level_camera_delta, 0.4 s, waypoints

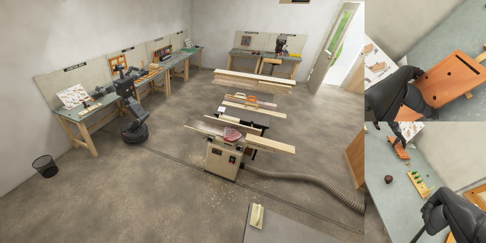R -1066 1223 3060, 0 100 0, -100 0 -3, 0, tips 21 44 80, 17 48 125, 6 44 75, -10 40 67, -22 38 60. L -1540 1413 2677, 0 100 0, 89 0 -45, 96, tips 15 12 123, 21 -104 124, 4 -105 125, -13 -106 122, -28 -104 103. Base. Camera 2289, -1 59 80, 100 1 0

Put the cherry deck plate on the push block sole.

R500500500t500500500i500500500m500500500r500500500l500500500 L500500500500500500486t501478504i500514502m500508501r500510500l500508504
